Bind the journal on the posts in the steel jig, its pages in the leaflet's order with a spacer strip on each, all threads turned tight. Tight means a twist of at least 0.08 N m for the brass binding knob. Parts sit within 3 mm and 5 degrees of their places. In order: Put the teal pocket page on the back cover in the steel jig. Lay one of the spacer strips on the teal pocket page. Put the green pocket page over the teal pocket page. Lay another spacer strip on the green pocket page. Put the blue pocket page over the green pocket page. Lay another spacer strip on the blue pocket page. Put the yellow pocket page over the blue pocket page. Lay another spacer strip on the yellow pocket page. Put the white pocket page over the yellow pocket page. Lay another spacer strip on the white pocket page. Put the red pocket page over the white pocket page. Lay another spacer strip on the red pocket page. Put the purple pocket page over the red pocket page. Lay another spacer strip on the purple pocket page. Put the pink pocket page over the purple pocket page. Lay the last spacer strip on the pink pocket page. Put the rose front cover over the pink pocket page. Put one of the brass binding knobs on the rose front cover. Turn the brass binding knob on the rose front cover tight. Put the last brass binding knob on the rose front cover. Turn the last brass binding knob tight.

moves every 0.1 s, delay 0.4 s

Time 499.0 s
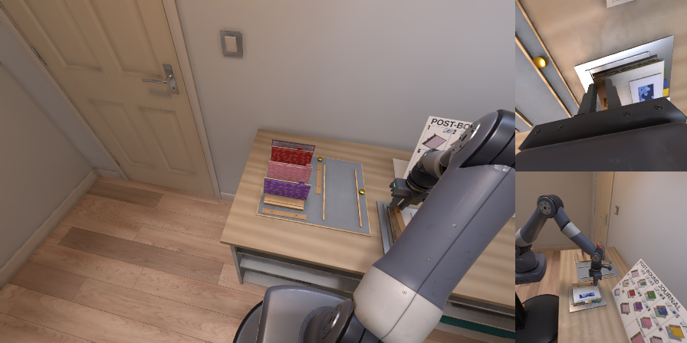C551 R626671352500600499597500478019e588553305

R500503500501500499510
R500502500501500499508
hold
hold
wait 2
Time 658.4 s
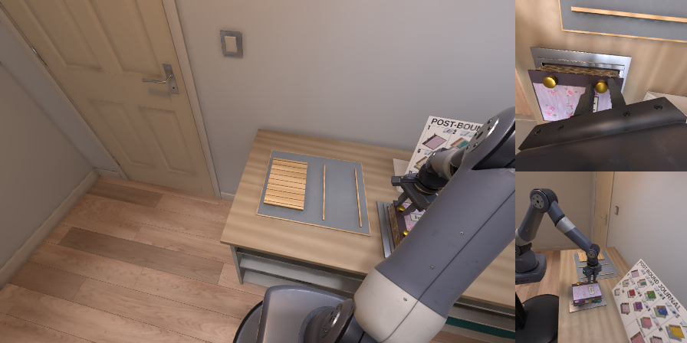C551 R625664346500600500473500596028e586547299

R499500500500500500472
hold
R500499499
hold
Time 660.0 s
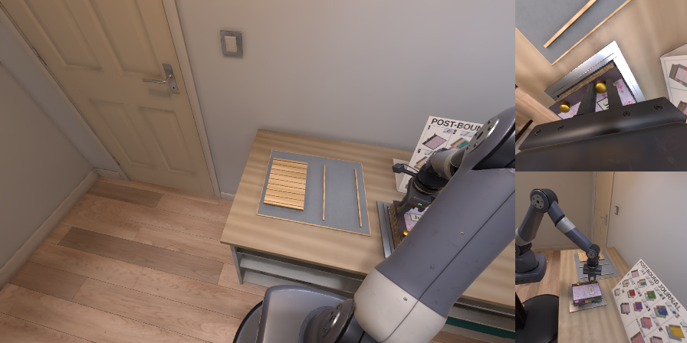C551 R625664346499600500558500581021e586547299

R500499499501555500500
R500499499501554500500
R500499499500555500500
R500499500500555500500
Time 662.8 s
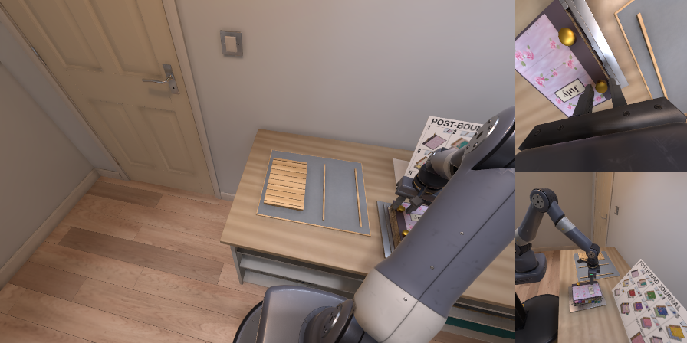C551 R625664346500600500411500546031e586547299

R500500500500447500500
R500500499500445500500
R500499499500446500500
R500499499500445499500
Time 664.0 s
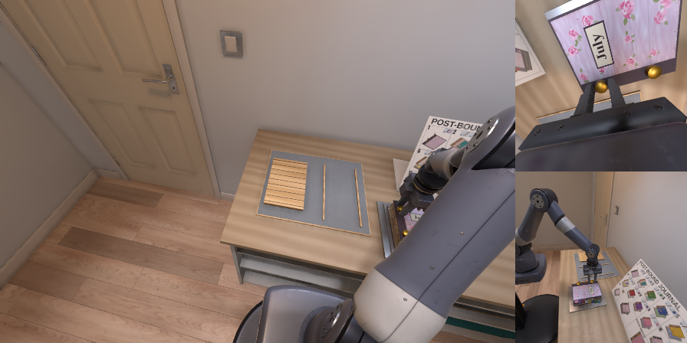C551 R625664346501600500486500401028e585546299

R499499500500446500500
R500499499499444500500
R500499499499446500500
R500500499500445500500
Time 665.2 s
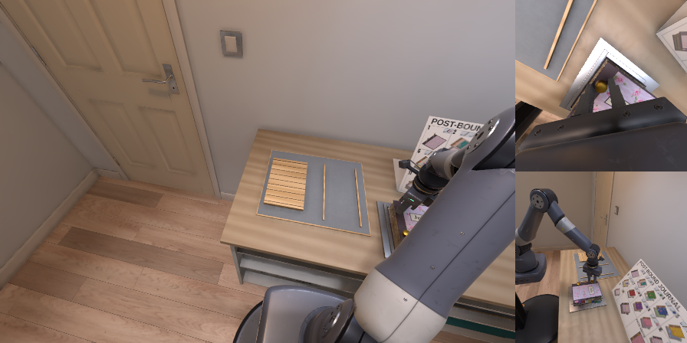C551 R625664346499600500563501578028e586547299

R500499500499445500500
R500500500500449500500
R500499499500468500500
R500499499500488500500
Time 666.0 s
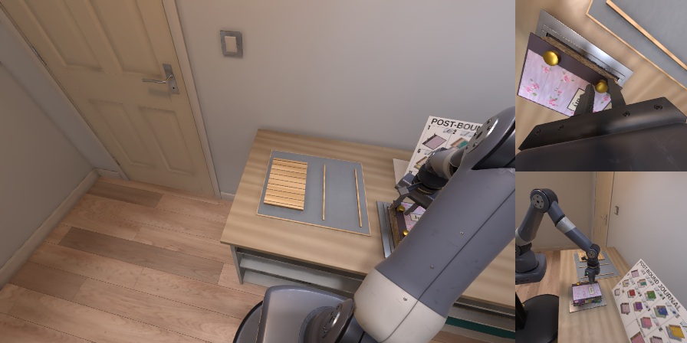C551 R625664346500600499439501579028e586547299

hold
R500499499500504500500
R500499499501524500500
R500499499501544500500
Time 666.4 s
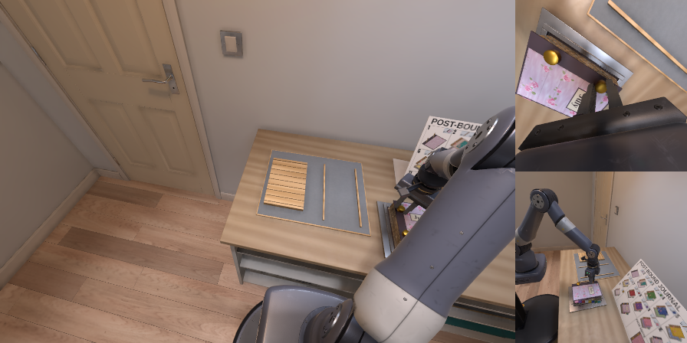C551 R625664346500600499439501579021e586547299

R500499499500553500500
R500499499500555500500
R500499499501555500500
R500499499501555500500
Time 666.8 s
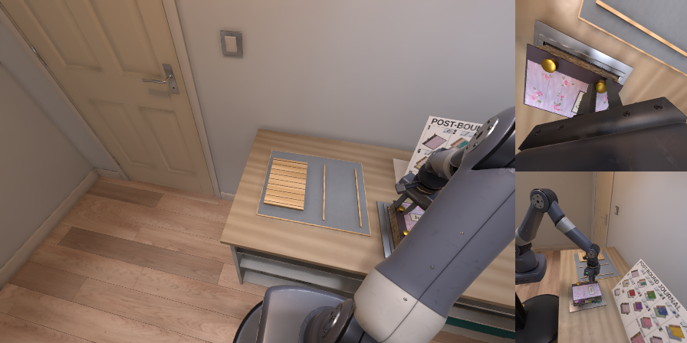C551 R625664346500600500460500592021e586547299

R500499499500555500500
R500499500500555500500
R500499500501556500500
R500499500501555500500
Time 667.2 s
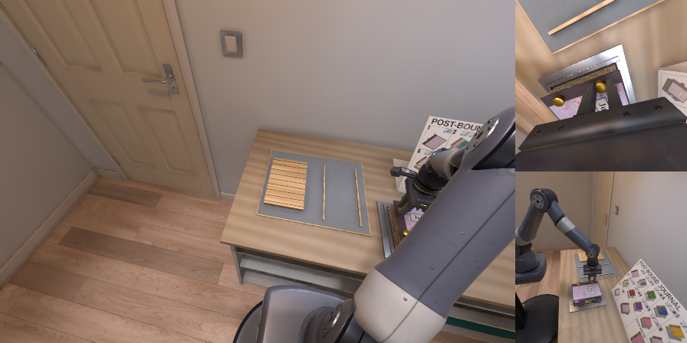C551 R625664346500600500550500587021e586547299

R500499499501555500500
R500499499500554500500
R500499499500555500500
R500499500501556500500
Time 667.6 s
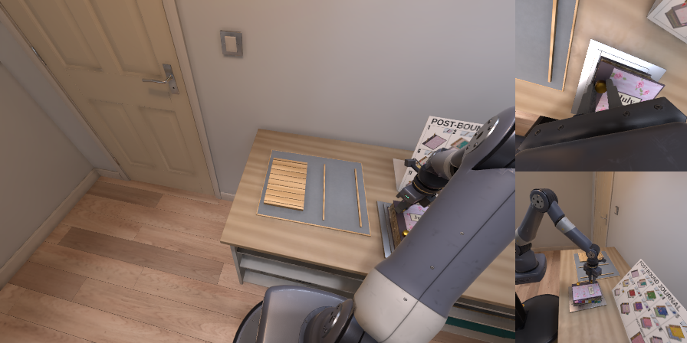C551 R625664346500600500598500520021e586547299

R500499500501555500500
R500499500501555500500
R500499500501555500500
R500499499501555500500
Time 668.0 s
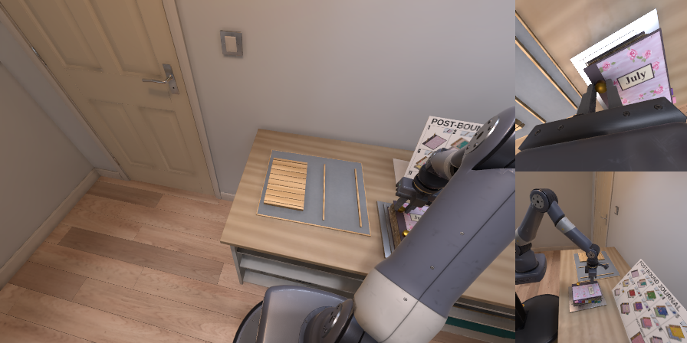C551 R625664346500600500587500451021e586547299

R500499499501556500500
R500499499501555500500
R500499500501555500500
R500499500501554500500
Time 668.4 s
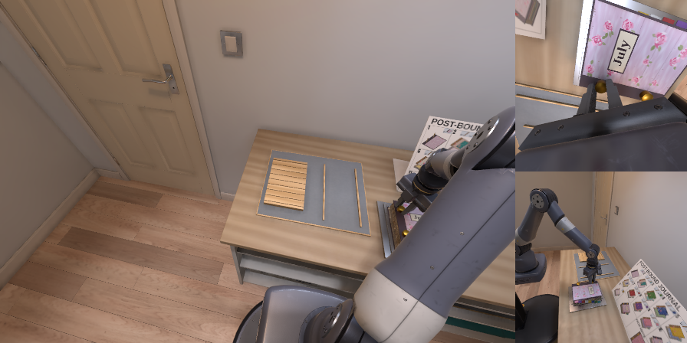C551 R625664346500600500511500401021e586547299

R500499500501555500500
R500499499501555500500
R500499499501555500500
R500499499500554500500
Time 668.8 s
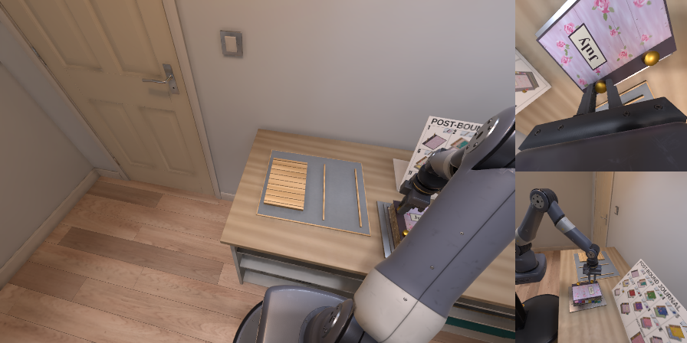C551 R625664346500600500434500425021e586547299

R500499499500555500500
R500499499500551500500
R500499499500533500500
hold
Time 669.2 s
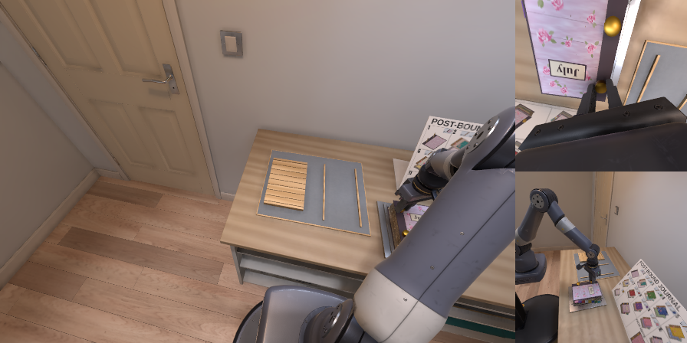C551 R625664346500600500400500499021e586547299

hold
hold
R500499499500500499510
R500499499500500499507
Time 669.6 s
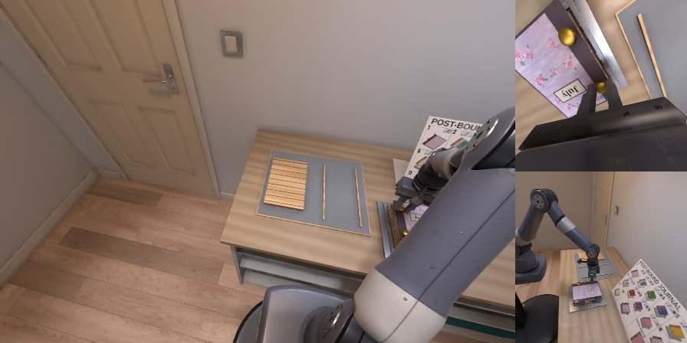C551 R625664346500600499411500546021e586547299

R500499500500500500500
hold
R499500499500488500500
R499500499500465500500
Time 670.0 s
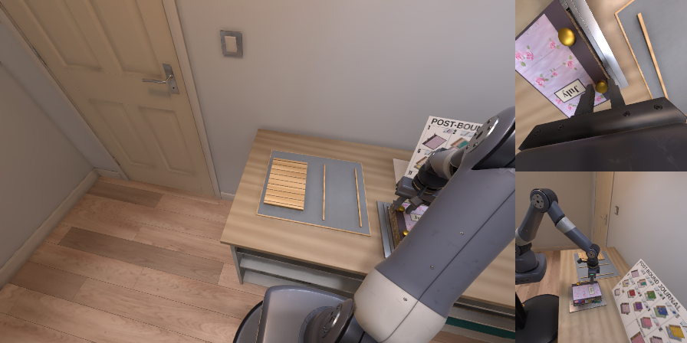C551 R625664346501600499411501546028e585547299

R500499499500450500500
R500499499500446500500
R500499500500446500500
R500499500500446500500
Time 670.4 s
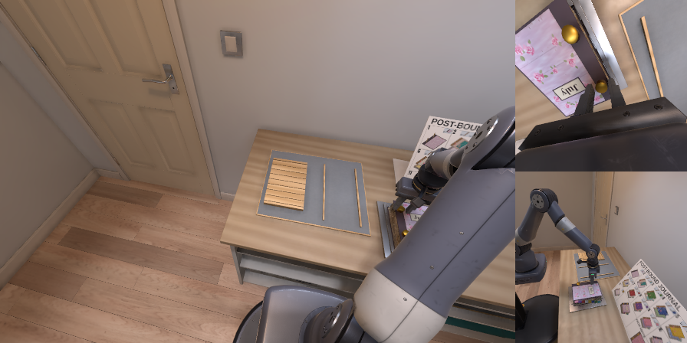C551 R625664346500600499406501533028e585547299

R499500499499446500500
R499500499499445500500
R500500500500445500500
R500499499500446500500
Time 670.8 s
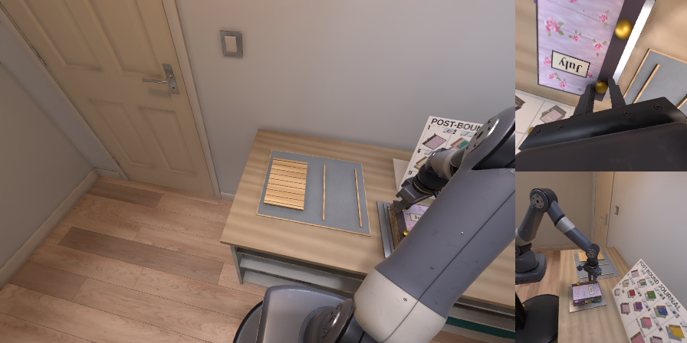C551 R625664346500600500412501453028e585546299

R500499499500446500500
R500499499500446500500
R500500499499446500500
R499500500499445500500
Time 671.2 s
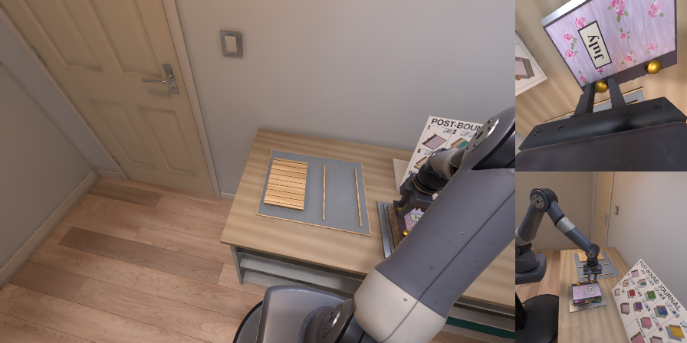C551 R625664346500600500486500401028e585546299

R499499500500445500500
R500499499500445500500
R500499499500446500500
R500500499500445500500
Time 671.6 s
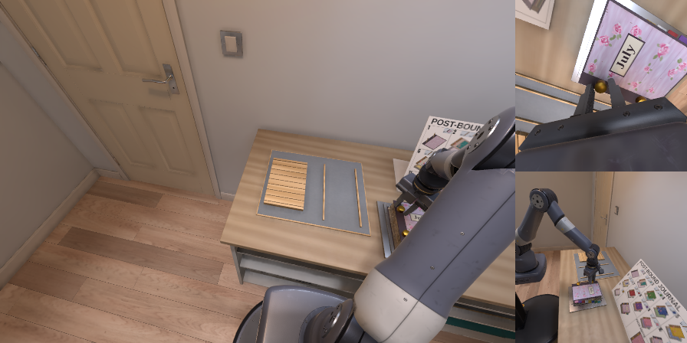C551 R625664346500600500564500423028e586547299

R500500499500445500500
R500499499499446499500
R500499500499446499500
R499499500500444500500
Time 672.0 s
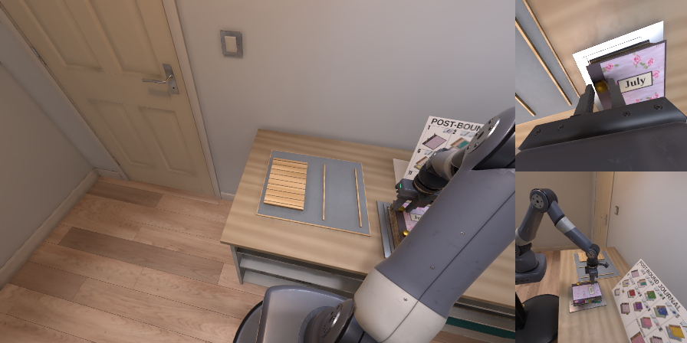C551 R625664346499600500599501486028e586547299

R499500499500444500500
R500499499500446500500
R500499500500446500500
R500500499500445500500
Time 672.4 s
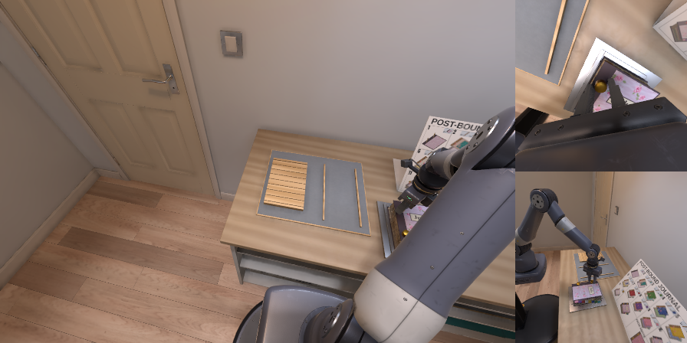C551 R625664346500600500577500564028e586547299

R500500499499445500500
R500499499499446499500
R499499500500458500500
R499499499500480500500
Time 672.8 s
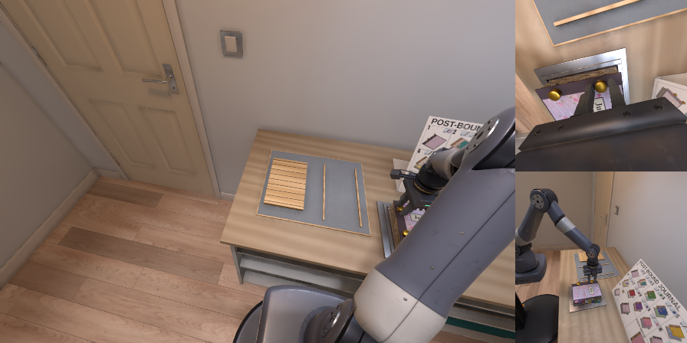C551 R625664346500600500504500600028e586547299

R500500499
hold
R500499500500501500472
hold
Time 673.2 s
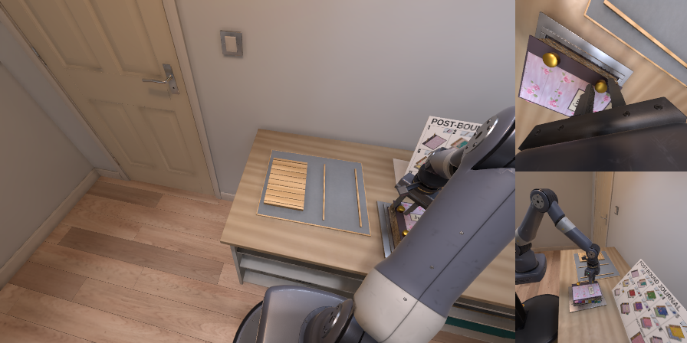C551 R625664346500600499439501579028e586547299

hold
R500500499
hold
hold
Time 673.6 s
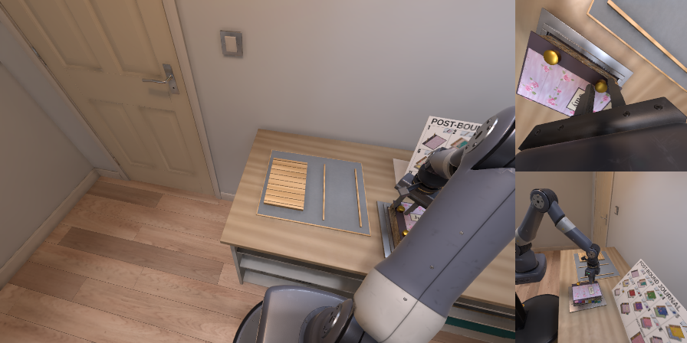C551 R625664346500600499439501579021e585547299

R500500499501512500500
R500500499501534500500
R499500499500550500500
R499500499500554500500
R499500499501554500500
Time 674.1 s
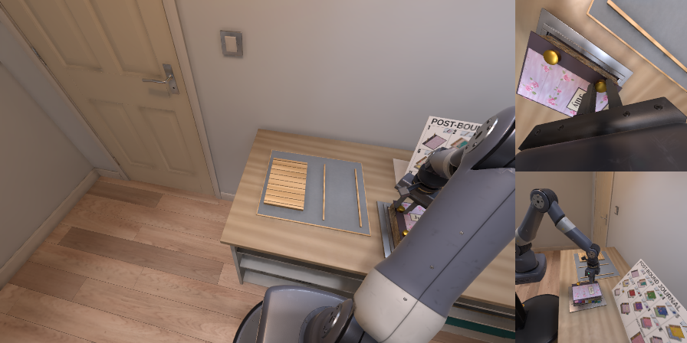C551 R625664346500600500445501583021e586547299

R500500499501554500500
R500500499501556500500
R500500499501555500500
R500500500501554500500
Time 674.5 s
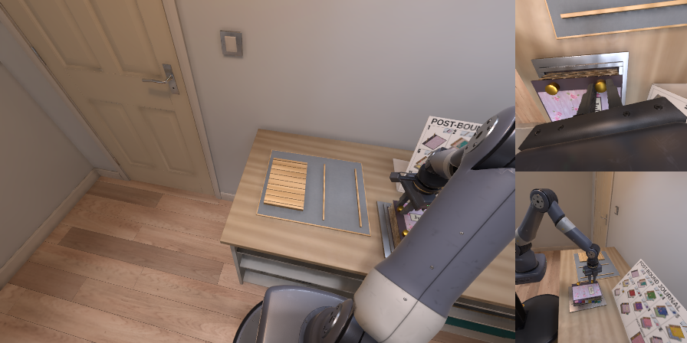C551 R625664346500600500520500598021e585547299

R500500500500555500500
R500500500501555500500
R500499500501555500500
R500499500501555500500
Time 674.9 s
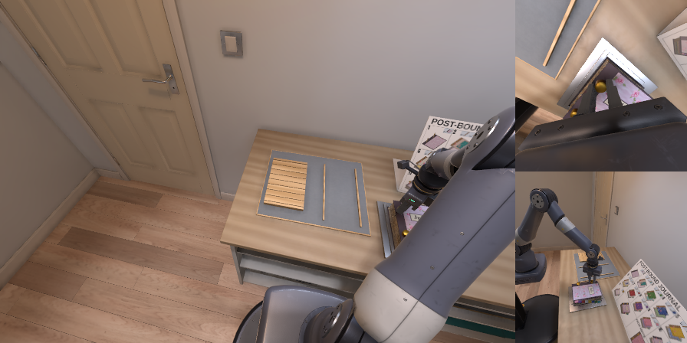C551 R625664346500600500581500559021e586547299

R500499500501554500500
R500499500501555500500
R500499500501554500500
R500499500501555500500
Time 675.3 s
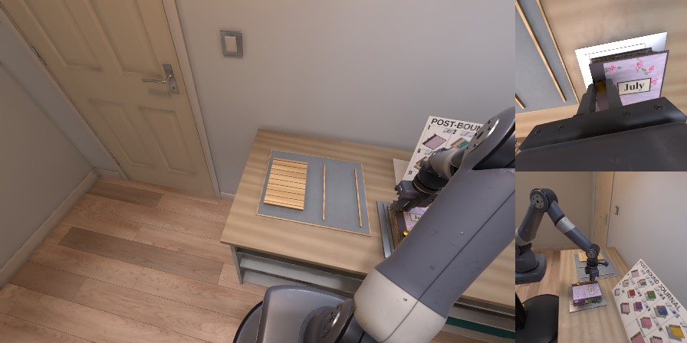C551 R625664346500600500598500480021e586547299

R500499499501554500500
R500499499501555500500
R500499499501555500500
R500499499501554500500
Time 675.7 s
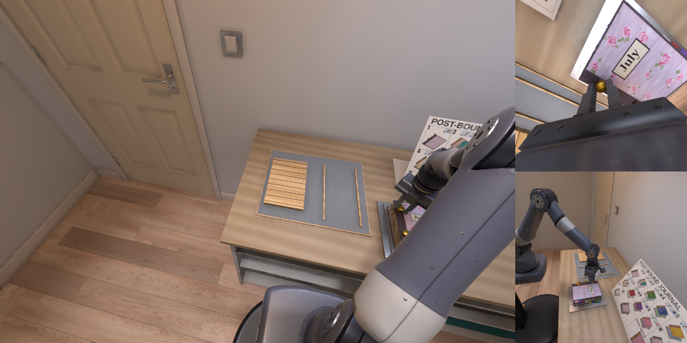C551 R625664346500600500541500409021e585547299

R500499499501555500500
R500499499501555500500
R500499499501555500500
R500499499500555500500
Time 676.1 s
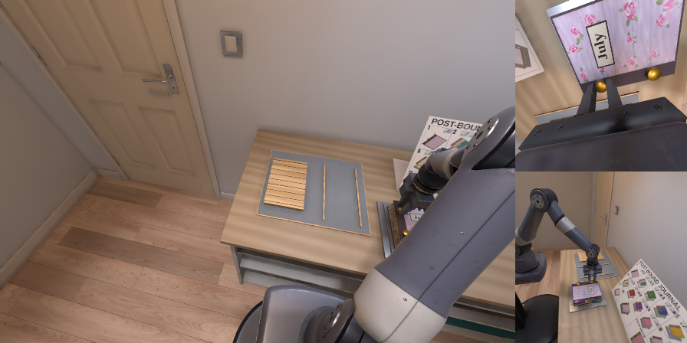C551 R625664346500600500460500408021e585547299

R500499499500555500500
R500499499500554499500
R500499499500555500500
R500499499501543500500
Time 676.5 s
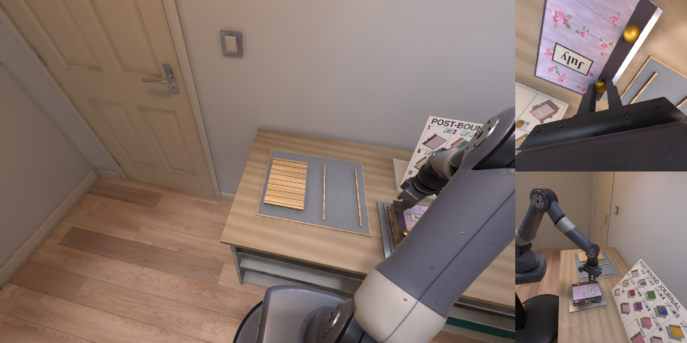C551 R625664346500600500405500469021e586547299

R500499499500520499500
R500499499500505500500
hold
hold
